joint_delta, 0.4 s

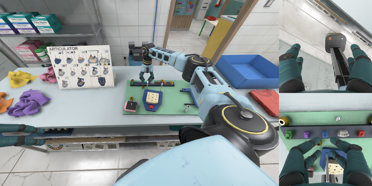R joints 77 49 -82 58 -90 90 -47, 547 -386 71, -12 8 -99, -56 -83 0, 21, tips 18 -19 131, 19 18 131, -19 18 131, -19 -18 131. L joints 125 65 -100 128 -65 98 -27, 350 216 275, 0 0 -100, 0 -100 0, 112, tips 19 66 131, 19 -66 131, -19 -66 131, -19 66 131. Torso joints 738. Base. Head -33 50. Camera 119 -43 574, 54 -35 -76, -55 -84 0

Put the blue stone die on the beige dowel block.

R493500498500497490498501t500501500i500500500m500500500r500500500 L500500500499500500500500 B500500500
